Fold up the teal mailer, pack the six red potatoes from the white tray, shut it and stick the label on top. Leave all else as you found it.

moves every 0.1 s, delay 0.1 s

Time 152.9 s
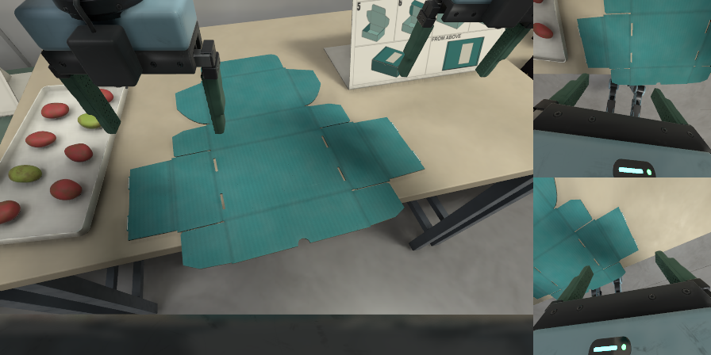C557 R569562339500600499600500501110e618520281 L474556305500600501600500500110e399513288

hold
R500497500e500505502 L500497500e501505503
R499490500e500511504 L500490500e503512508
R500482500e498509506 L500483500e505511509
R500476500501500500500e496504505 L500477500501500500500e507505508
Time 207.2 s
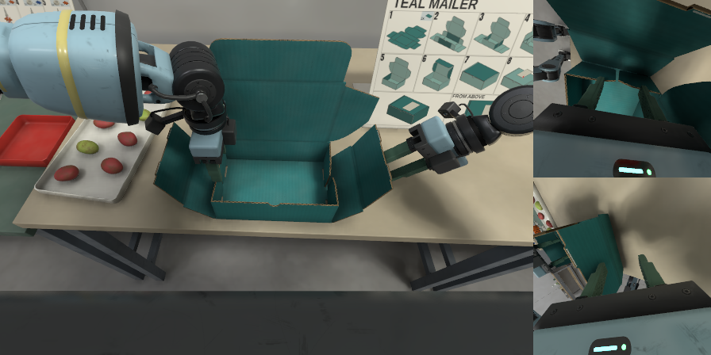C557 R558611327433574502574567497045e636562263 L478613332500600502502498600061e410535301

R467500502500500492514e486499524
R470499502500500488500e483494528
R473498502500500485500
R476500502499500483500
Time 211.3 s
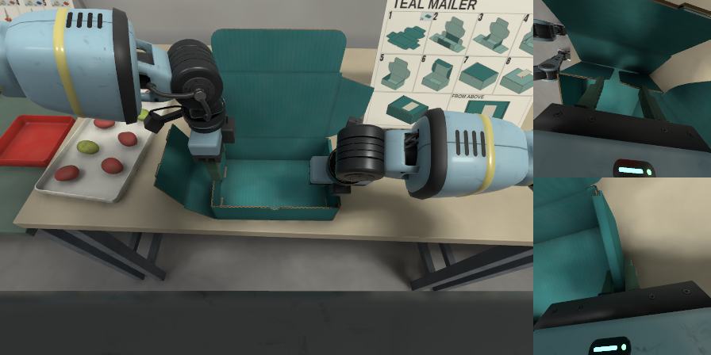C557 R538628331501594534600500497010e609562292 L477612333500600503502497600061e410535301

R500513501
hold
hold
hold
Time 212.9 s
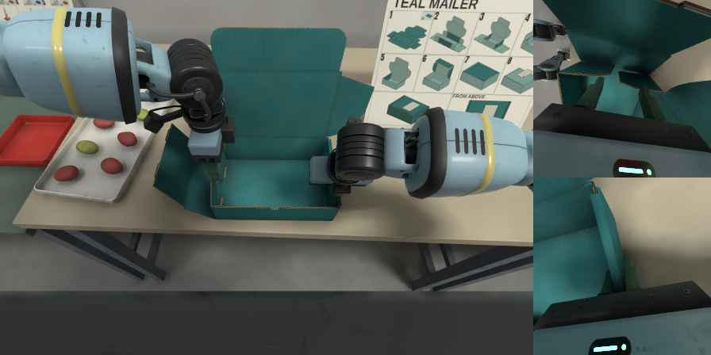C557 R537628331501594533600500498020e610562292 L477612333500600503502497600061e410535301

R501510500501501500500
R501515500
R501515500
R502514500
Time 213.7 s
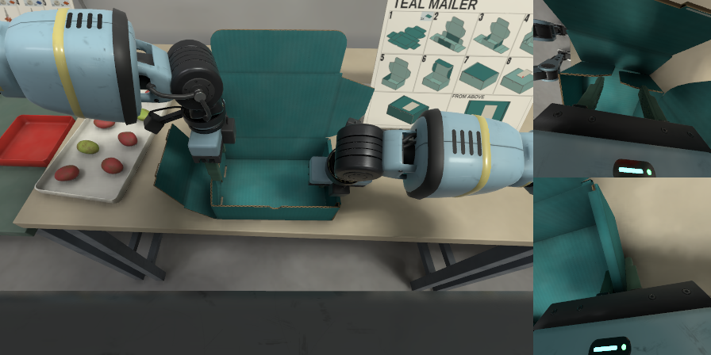C557 R537629331500595533600501497013e610563292 L477612333500600503502497600061e410535301

hold
hold
R502512501502500499495 L497485495498505500509
L494470490497511499500
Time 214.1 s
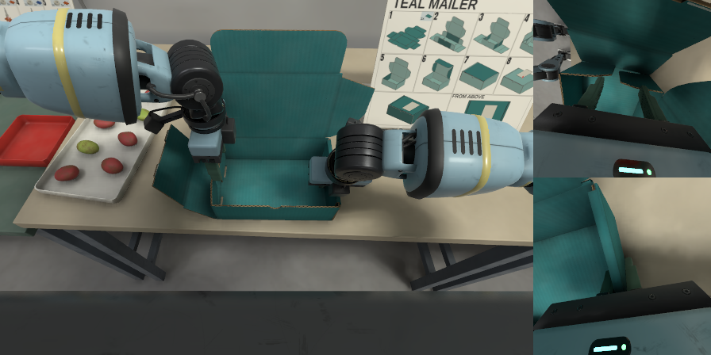C557 R537629331500595533600501497011e609563292 L477612332500600503503497600061e409534301

L493469491499515497500
L495479495500517496500
R501511501502501500497 L496483498500518495500
L495484498500519495500
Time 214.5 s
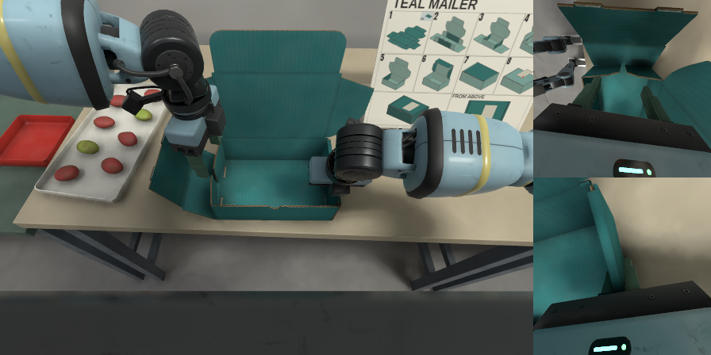C557 R537629331501595532600500497010e609563292 L475600329505600501526497597070e402530297

L495485498501519495500
L495486498501518495470
L493487499501518495500
L491490501502518495500e485497490
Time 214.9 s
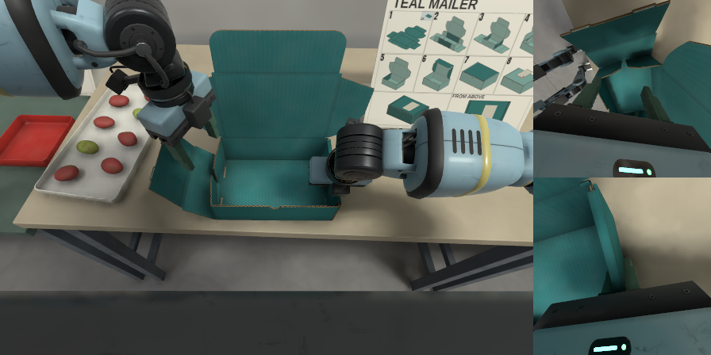C557 R537629331501595532600500497010e609563292 L472593327513599501552493585059e395530293

L490494503504517495500e485501490
L489496504505517495500e485505490
L488497504504517495500e484505489
L488497505504517495500
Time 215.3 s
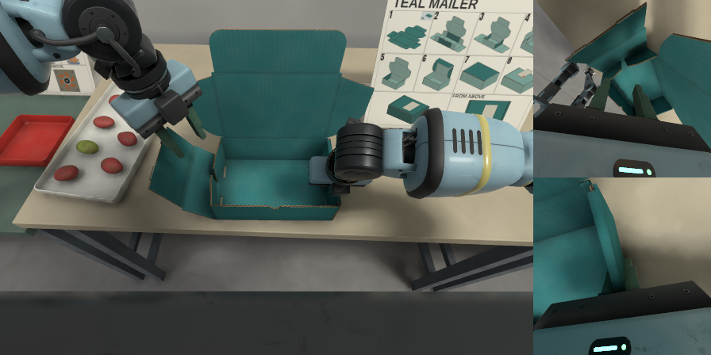C557 R537629331501595532600500497010e609563292 L467590328521598503571483568040e388531288

L488498504505518495500
L487497504505518495500
L487497504505517495500
L488497505505517495500
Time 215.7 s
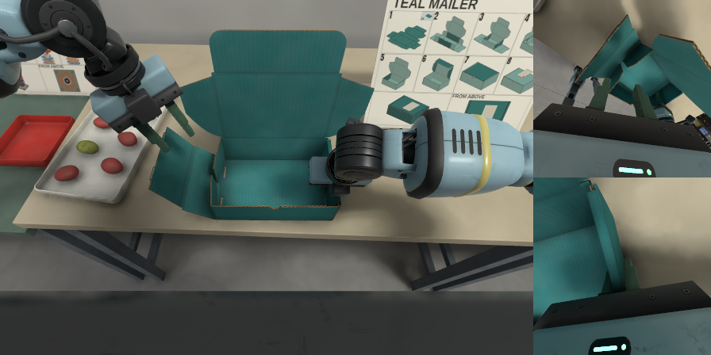C557 R537629331501595532600500497010e609563292 L462588329529596503585473545040e382534283

L488498504504518495500
L488497504504518495500
L488498504505517495500
L487498504505517494500
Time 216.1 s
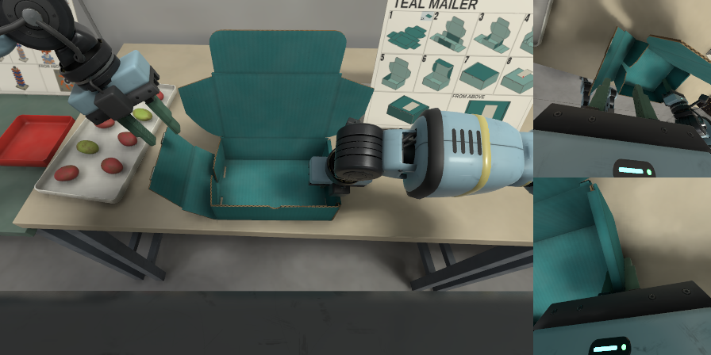C557 R537629331501595532600500497010e609563292 L456587331536593501591464519040e377537279

L484504503504515493500
L480512503503511492500
L477524503502506489500e485515481
L478534502501503487500e485518479
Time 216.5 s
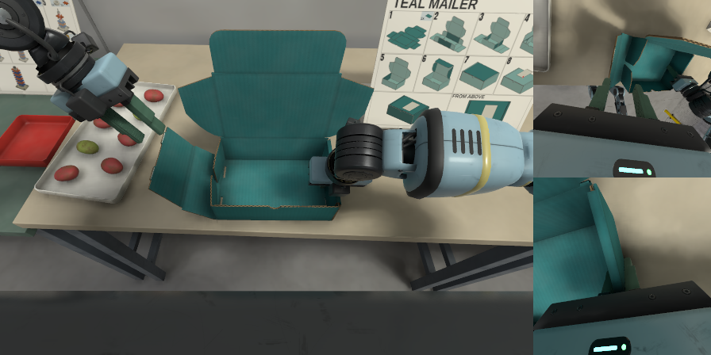C557 R537629331501595532600500497010e609563292 L449590332547588499588453498040e372542272

L489543501500501490500e493521489
L503545501499500494500e500520498
L507530500499500497500e503512503
L503511501
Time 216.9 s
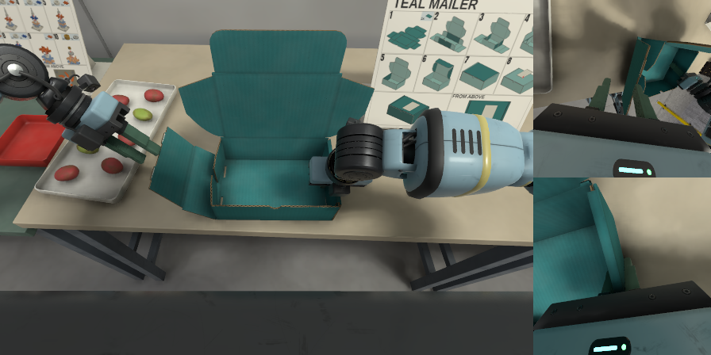C557 R537629331501595532600500497010e609563292 L445607332559581498581441497040e370550270

hold
hold
L514502500500499496516
L528503499500498492504
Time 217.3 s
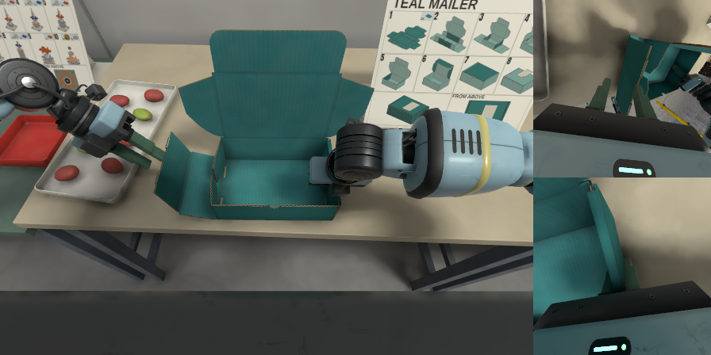C557 R537629331501595532600500497009e609563292 L446608332559580498580440497040e371551270

L533508498499498492500
L533512499499499494500
L533509499500500501512
L533503500500501508514e518492524
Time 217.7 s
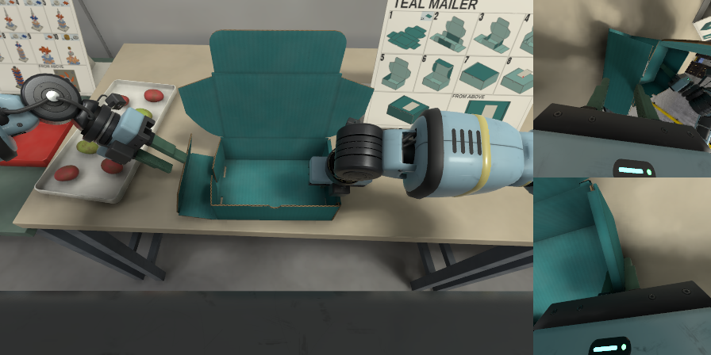C557 R537629331501595532600500497009e609563292 L460611331567574500574433500044e375554275

L531499501500501513500
L527499501500500516500
L524501501500500517500
L525506500500500517496
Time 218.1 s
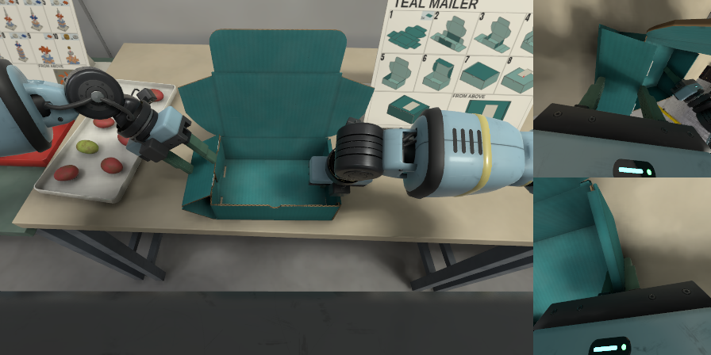C557 R538629331501595532600500497009e610563292 L472609331551586500586449499058e385547287

L523511500500501518500
L520515500500501517500
L515522500500501515500
L510529500499501512496
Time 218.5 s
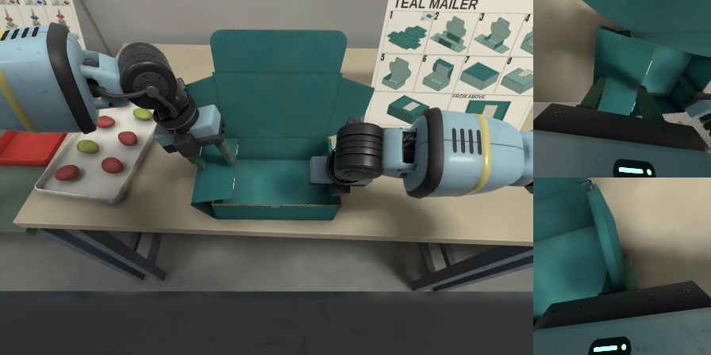C557 R538629331501595532600500497009e610563292 L479610331523597501597477499056e400540298

L507537500499501509500e525508512
L504546500499501508500
R501502503500500500500 L500502504499500498510
L500502504499500494500
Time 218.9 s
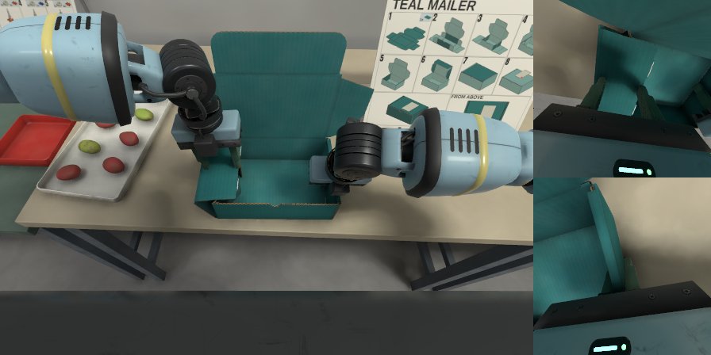C556 R538629332501595532600500497010e609563293 L479611332506600501600494499055e407537302

R501502503501501500505
L502503498501500498489
L502503499500500498500
hold
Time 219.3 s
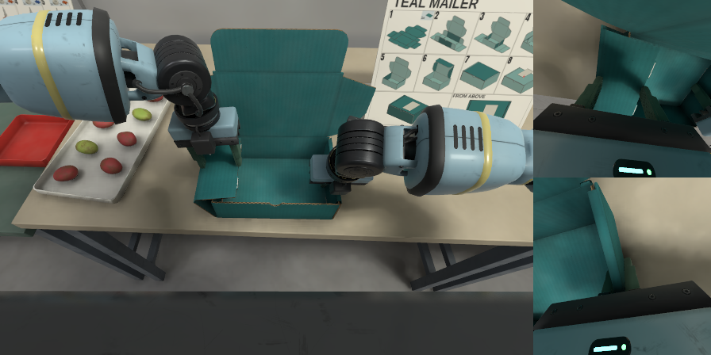C557 R538629331501595531600500497009e609563292 L479610332510599502599490500055e405537299

hold
R499504501 L498504498499501498484
R499506501 L495503498
R499508501 L493503497499500497500
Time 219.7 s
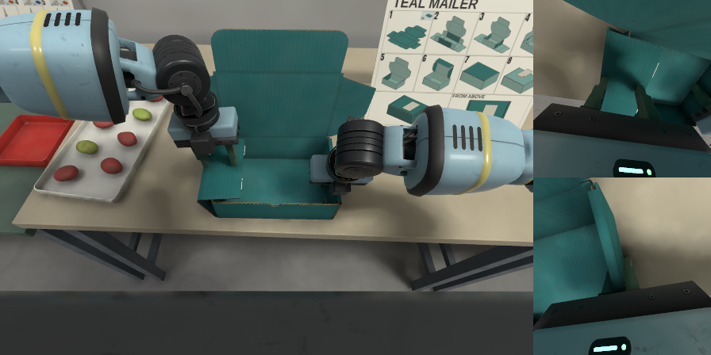C557 R538629331501595530600500497009e609563292 L478610332511599501599489499039e404537299

R499510501 L491502497498500494500
L489501497498501489500
R500510501 L487500499499500485530
L487500500500500484500
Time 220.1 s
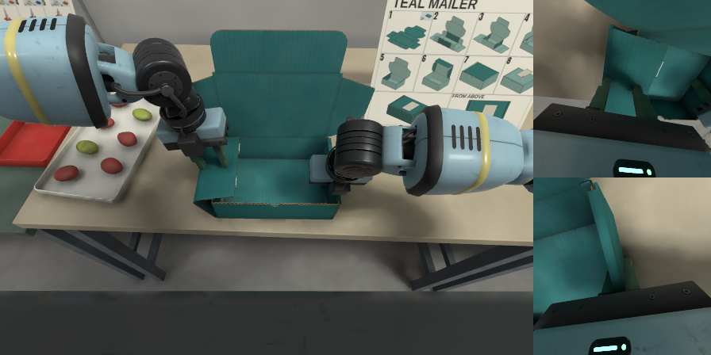C557 R538629331501595530600500498009e609563292 L474610331522598500598478498039e394541293

L488500500500500485500
L492502500499500486500
L494505501499500487500
L495506501500500488500
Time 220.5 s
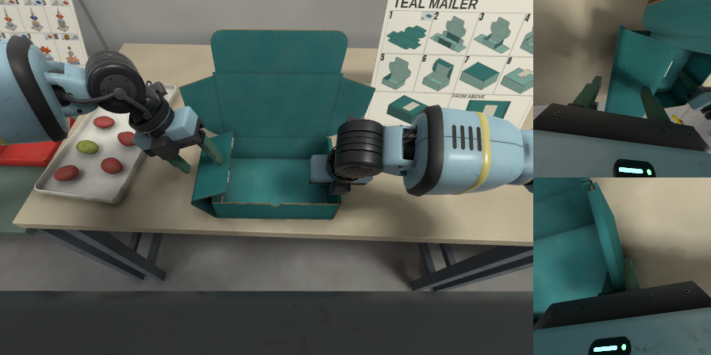C557 R538629331501595530600500498009e609563292 L470610330543590499590457498069e384547286

L496505501500500489500
L504506501499500490500
L512507501499500492500
L517505501
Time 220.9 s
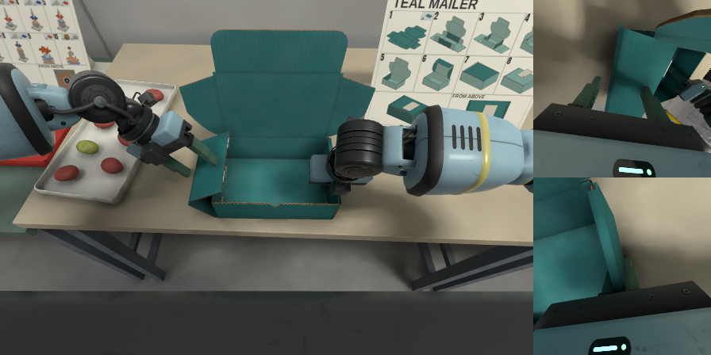C557 R538629331501595530600500498009e609563292 L470613330557582499582443499069e381552283

L518503501500500502495
L518501501500500505500
L517500501500500506487e516490515
L514501501500500510500
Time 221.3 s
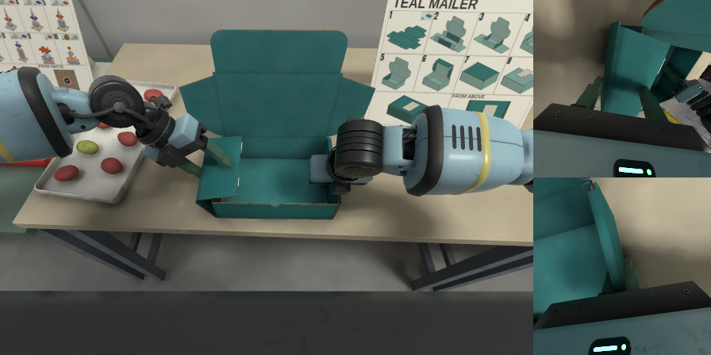C557 R538629331501595530600500498009e609563292 L478613330555583499583445499058e387551288

L511502501500500512500
L506502501500500508500
hold
hold
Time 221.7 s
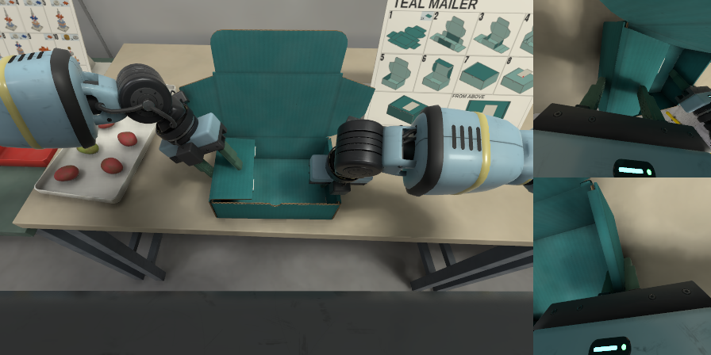C557 R538629331501595530600500498009e609563292 L481614330544590499590456499057e392547292

L500500501500500500500
hold
L500502502500500504500
L499504503500500512500
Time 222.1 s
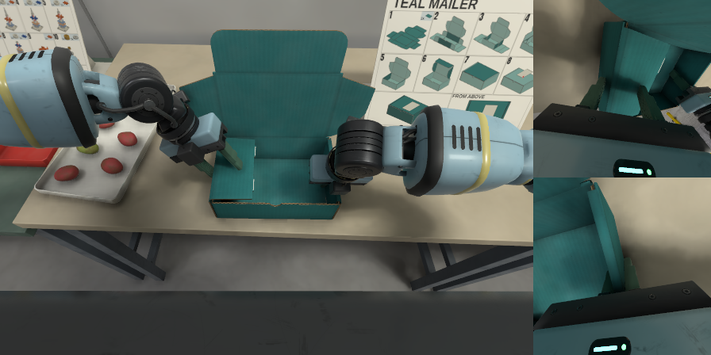C557 R538629331501595530600500498009e609563292 L481614330543590499590457499056e393547293

L499508503500500518500
L499512502500500519500
L498515502501500517496
L497519501501500515500
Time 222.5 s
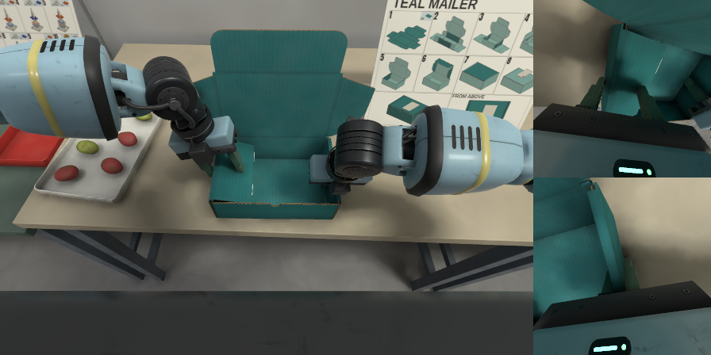C557 R538629331501595530600500498009e609563292 L481617331520598500598480499056e404543299

L496522501500500513479
L495523501500500511500e521502508
L495517502503500508500
L496510504509500504500
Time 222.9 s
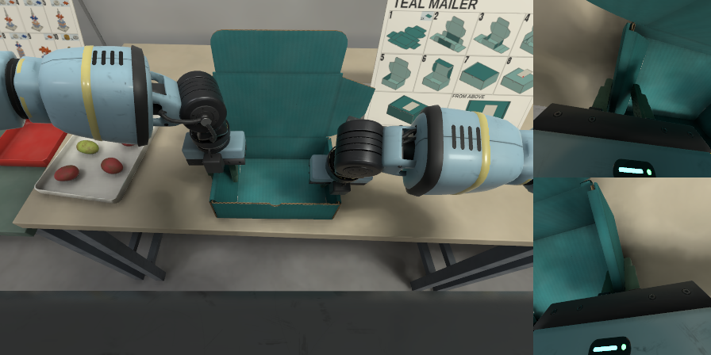C557 R538629331501595530600500497009e609563292 L480626331502600501600498498032e412543303

L495503506514500501500
L495501506516500500500
L495500506515500500480
L493500506515499500500
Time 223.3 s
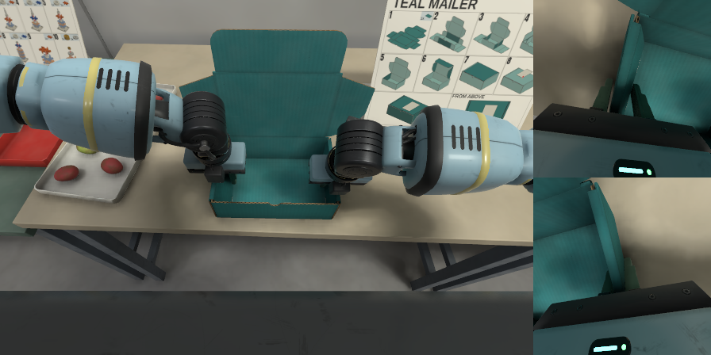C557 R537629332501595530600500497009e609563292 L478627332501598521600500498032e410541302

L492501506512499501471
hold
hold
L500503503501499501500
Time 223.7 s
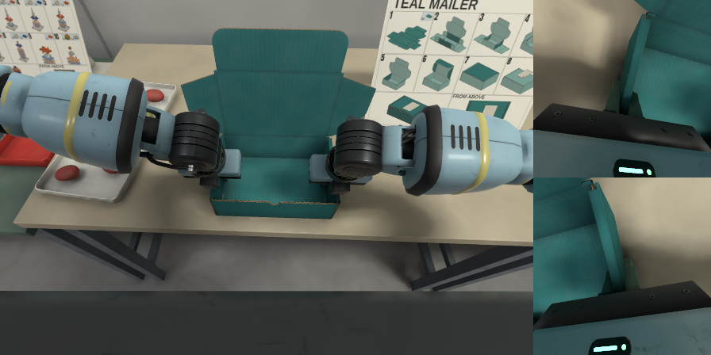C557 R538629332501595530600500497009e609563292 L477626333501594533600500498009e408541301

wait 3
L501507503
L500512503
L500517503
L500521503
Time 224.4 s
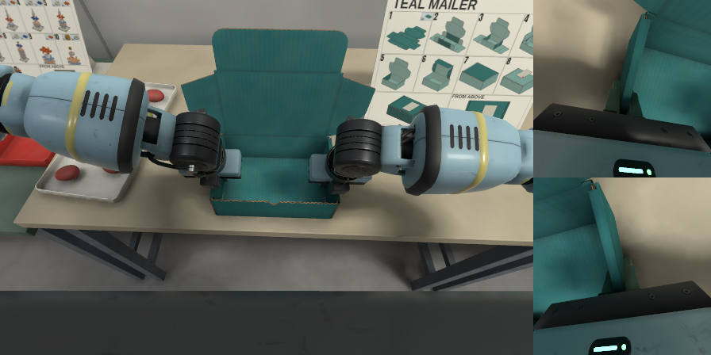C557 R538629332501595530600500497009e609563293 L477627334501594534600500497009e408542302

L500521502500498501509
L500519501499498500500
hold
hold
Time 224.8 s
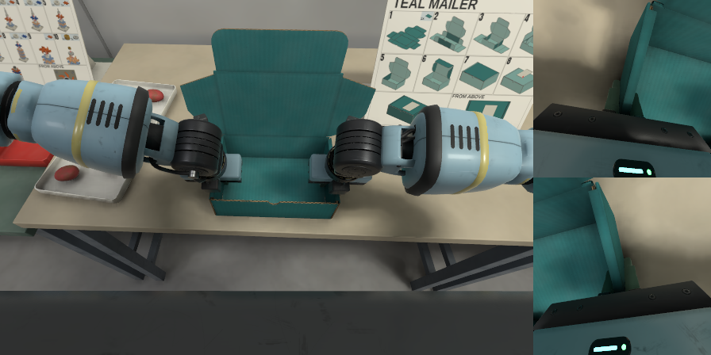C557 R538629332501595531600500497009e609563292 L477629333501594534600500498010e408543301

hold
hold
R500501502500500500500 L500501502500500500500
hold
hold
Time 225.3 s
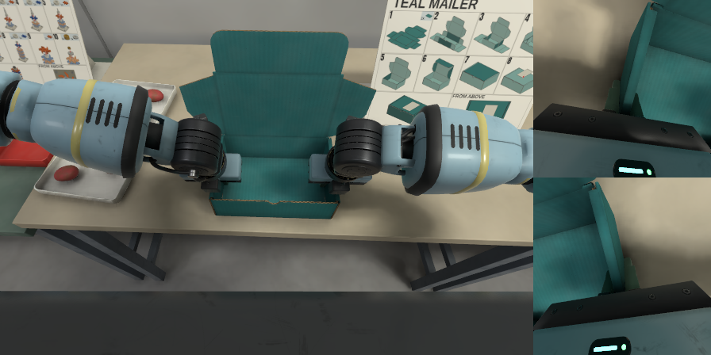C557 R537629331501595530600500497009e609563292 L476629333501594533600500498010e408543300

hold
hold
R500500500500500500500 L500500500500500500500
hold
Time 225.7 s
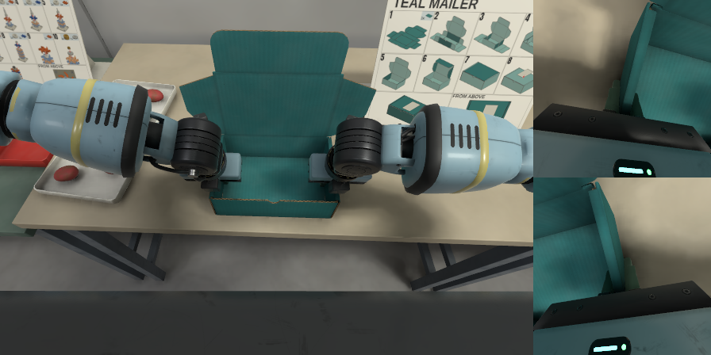C557 R537629332501595530600500497009e609563292 L476629333501594533600500498010e408543301

hold
hold
R500501500500500500517 L500501500500500500516
hold
hold
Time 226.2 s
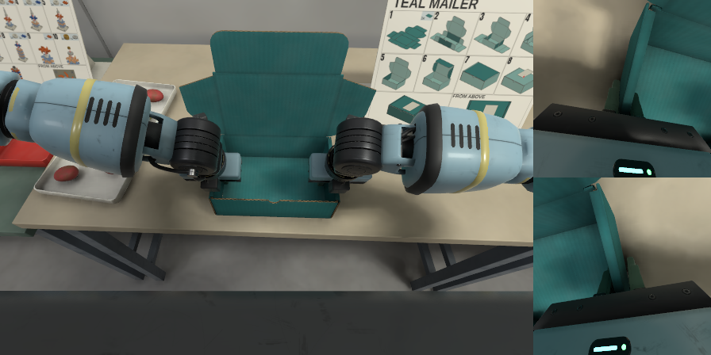C557 R537629332501595530600500497026e609563292 L476629333501594533600499498025e408543301

hold
hold
R500502498501500500500 L500502500501499500500
R500500496 L500501499
R500483492501500500500 L500484494501499501500
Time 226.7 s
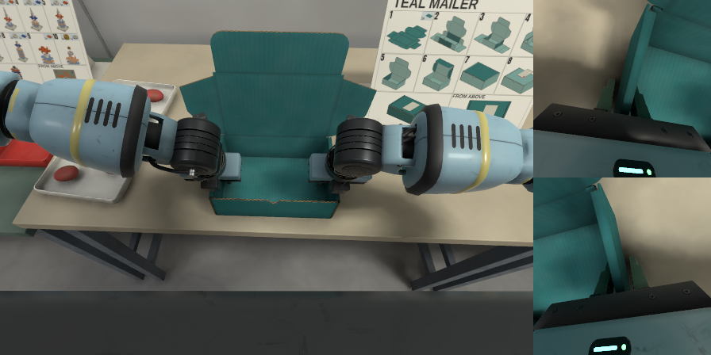C557 R537628331501595531600500497026e609563292 L476629333501594533600499499026e408543301

R500461491 L499463490
R499449488e508476501 L499450489500500500500
R500450485499500501500e508474500 L497452488499499499532
R505457480496499504500e515478493 L488462490499495499500
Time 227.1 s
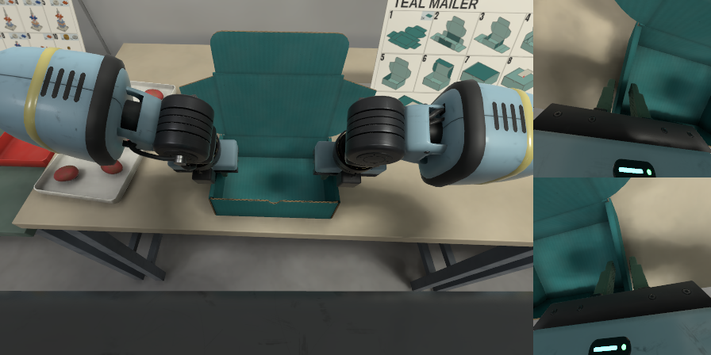C557 R537609326500595532600501497026e612554292 L476610328501594534600499500028e404532298

R510464474492498507500 L478474493498491499500
R515470467489496510500 L469485496496488498500
R517474464489495511500 L461493497496484497500e469496481
R512484475492497508500 L457497497496482497500e469499478
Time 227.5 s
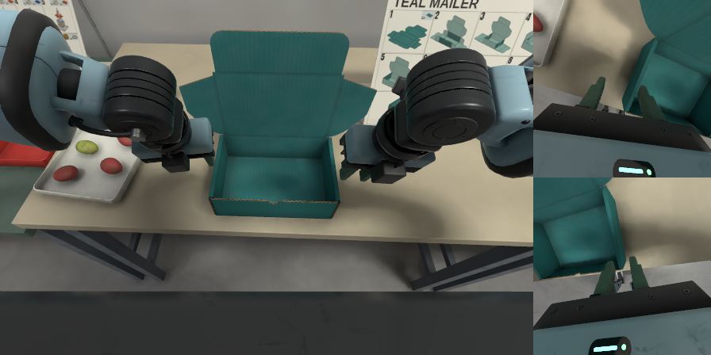C557 R543595312486597518599514502026e625548281 L463602326498596530598496518058e392528290

L457497498496483498500e469502477
L457498498495483497500e472503476
L458498498495482497500e472503475
Re501500500 L458497498496482498500e476503474
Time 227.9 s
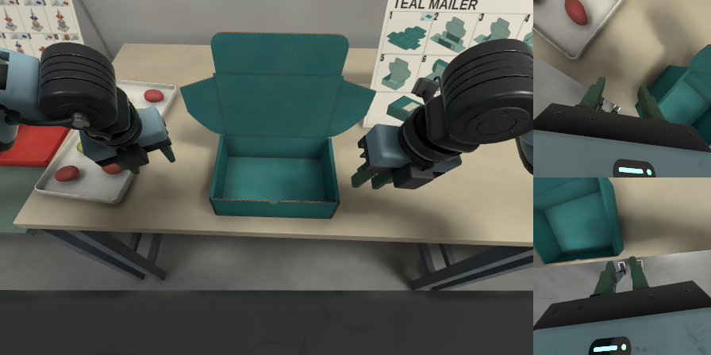C557 R544595310483597515598517502026e627548279 L444602325496597522590494544058e379530279

L458497498496482498500e476504473
L458496498496483497500e479504473
R500499500 L458497498496483497500
L458497498496482498500
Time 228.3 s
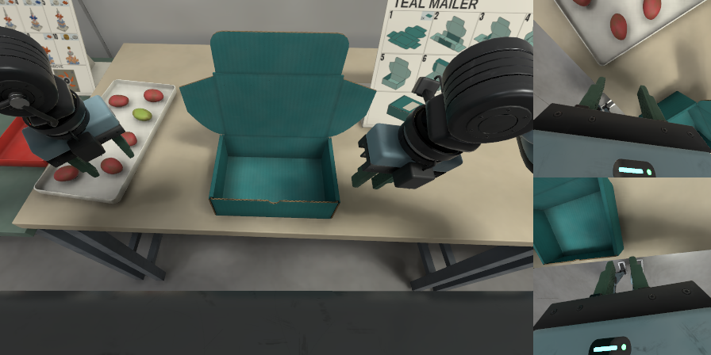C557 R544594310483597515598517502026e627547279 L425599324495599515575494566058e369531267

L458497497496482498500
L459497498496483497500
L459497498495483497500
L458497498495483498500
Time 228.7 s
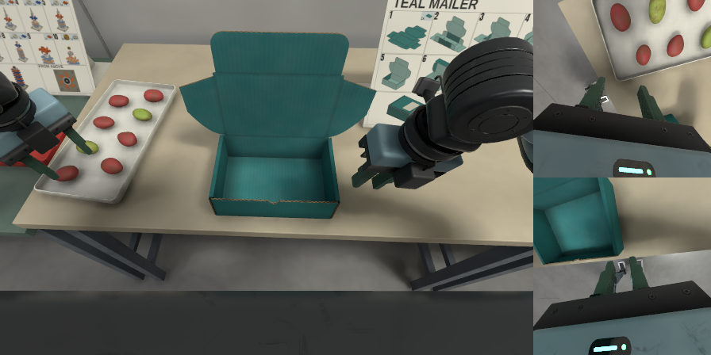C557 R544594310483597515598517502026e627547279 L407598323497600507554496584058e363534257

L458497498496482498500
L459496497496482498500e494502483
L461497498496484498500e496501487
L475498499498490498500e498501493
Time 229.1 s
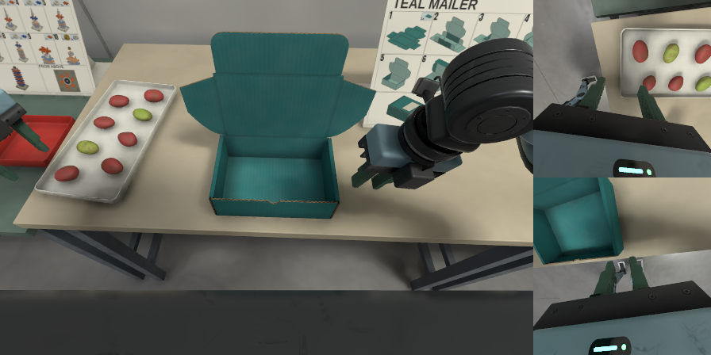C557 R544594310483597515598517502026e627548279 L389597323499600500531500595058e361536251

L491500499499496499500
hold
L501500501500500501500
hold
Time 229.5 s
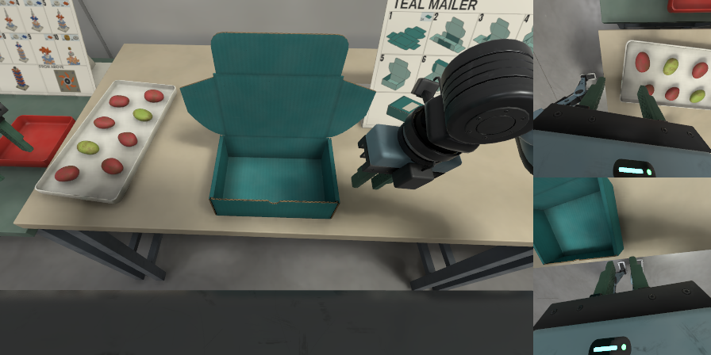C557 R544595310483597515598517502026e627548279 L386597322500600500527500596058e360536250

L500500500
hold
R500500499 L500499499
hold
hold
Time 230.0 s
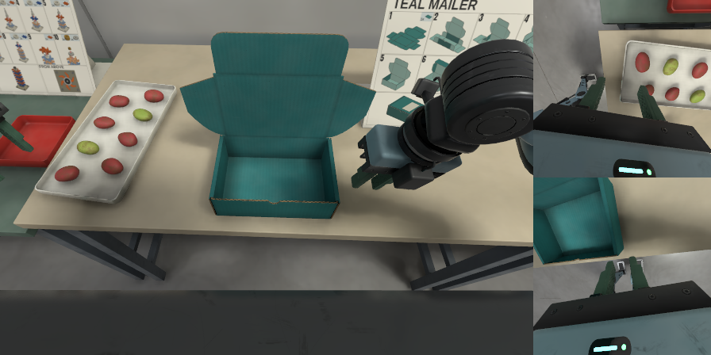C557 R544594310483597515598517502026e627548279 L386597322500600500527500596058e360536250

hold
B502501496
B506504483
B513508466
R500500501 B520512451
